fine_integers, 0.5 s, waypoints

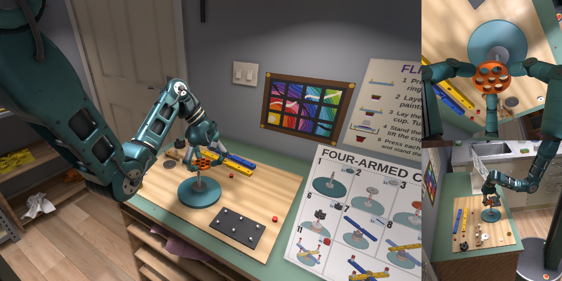R 432 118 126, 0 0 -100, -70 71 0, 50, tips 0 -33 138, 29 17 140, -29 17 139. Base. Camera 115 -361 547, 51 70 -50, 80 -59 -1
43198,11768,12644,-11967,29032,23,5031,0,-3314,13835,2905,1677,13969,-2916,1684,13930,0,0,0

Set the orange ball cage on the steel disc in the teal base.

41825,12423,12187,-11573,29211,73,3580,0,-2781,13622,2130,1191,13673,-2177,1319,13679,0,0,4
